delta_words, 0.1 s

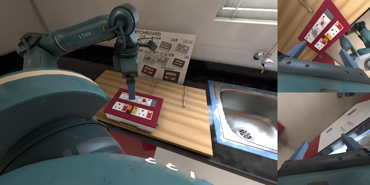R 635 168 -241, 0 100 0, -68 0 74, 110. L -34 269 326, 0 100 1, 18 1 -98, 110. Base. Head 47 43. Camera 469, 0 69 73, 100 0 0

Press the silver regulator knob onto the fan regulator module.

done
